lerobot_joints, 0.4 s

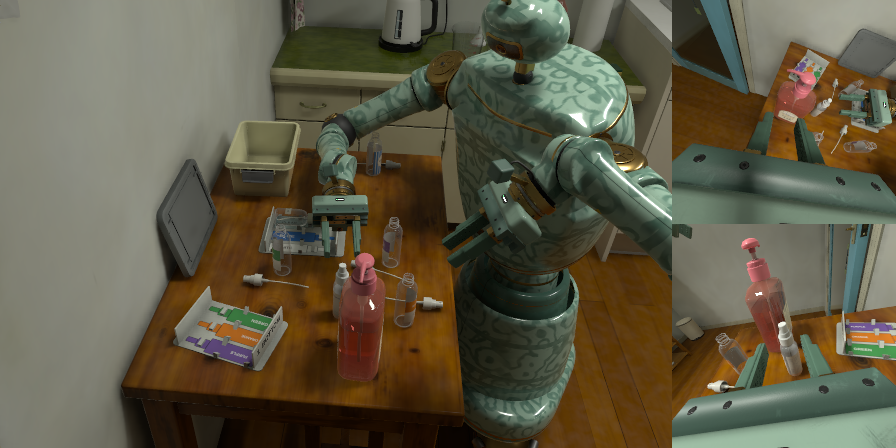R joints 68 33 -62 112 -131 35 -5, 569 42 885, 41 88 -26, 91 -42 0, 46. L joints 99 78 -46 127 -117 94 -1, 515 293 1052, 64 -30 -70, -42 -91 0, 31. Torso joints 166. Base. Camera 993 817 1618, -37 -70 -60, -89 46 1
{"right_j1.pos": 68.4, "right_j2.pos": 32.8, "right_j3.pos": -61.8, "right_j4.pos": 111.7, "right_j5.pos": -131.2, "right_j6.pos": 34.8, "right_j7.pos": -5.3, "right_grip.pos": 42, "left_j1.pos": 99.3, "left_j2.pos": 77.5, "left_j3.pos": -46.3, "left_j4.pos": 127.4, "left_j5.pos": -117.4, "left_j6.pos": 94.0, "left_j7.pos": -1.3, "left_grip.pos": 28, "t1.pos": 166.2, "forward.pos": 0.0, "left.pos": 0.0, "turn_left.pos": 0.0}

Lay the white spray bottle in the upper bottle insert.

{"right_j1.pos": 68.8, "right_j2.pos": 29.2, "right_j3.pos": -62.6, "right_j4.pos": 107.9, "right_j5.pos": -132.3, "right_j6.pos": 34.5, "right_j7.pos": -6.0, "right_grip.pos": 42, "left_j1.pos": 99.4, "left_j2.pos": 77.6, "left_j3.pos": -46.2, "left_j4.pos": 127.5, "left_j5.pos": -117.2, "left_j6.pos": 94.0, "left_j7.pos": -1.3, "left_grip.pos": 28, "t1.pos": 165.6, "forward.pos": -0.1, "left.pos": 0.2, "turn_left.pos": 0.0}
